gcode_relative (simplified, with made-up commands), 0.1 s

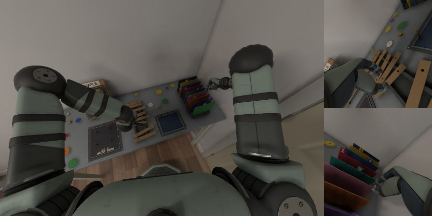R 580 -349 142, 6 21 -98, 100 -1 6, 0, tips 12 34 104, 14 43 105, 5 37 59, -8 34 53. L 436 121 71, 0 1 -100, -100 -5 0, 28, tips 13 -19 104, 20 -60 105, 6 -59 105, -9 -34 56. Base. Head -6 57. Camera 125 -8 685, 53 -5 -84, -10 -99 0

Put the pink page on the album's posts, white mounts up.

T1 G91 G1 X0.2 Y-0.1 Z10.4
T2 G91 G1 X0.0 Y0.0 Z0.0 A0.0 B0.0 C0.0 S28.1
